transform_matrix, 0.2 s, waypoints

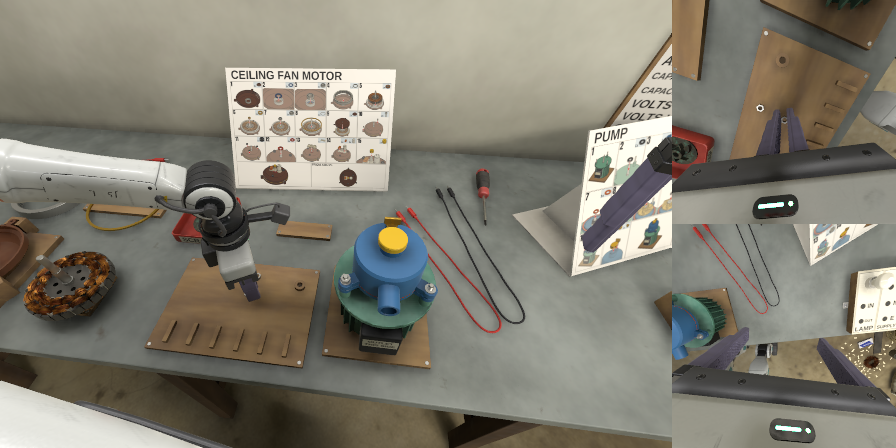R 441 -287 278, 0 0 -100, -11 -99 0, 128. L 392 257 36, 0 0 -100, -80 -60 0, 12. Base. Head 15 48. Camera 147 21 559, 65 17 -74, 26 -97 0
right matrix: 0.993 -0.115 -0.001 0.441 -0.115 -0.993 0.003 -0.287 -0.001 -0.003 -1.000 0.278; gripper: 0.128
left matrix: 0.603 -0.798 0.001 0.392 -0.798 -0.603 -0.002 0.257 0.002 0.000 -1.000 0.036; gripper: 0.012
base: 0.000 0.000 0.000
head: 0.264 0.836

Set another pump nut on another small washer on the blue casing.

left matrix: 0.543 -0.840 0.002 0.393 -0.840 -0.543 -0.002 0.257 0.003 0.000 -1.000 0.081; gripper: 0.000
head: 0.266 0.835
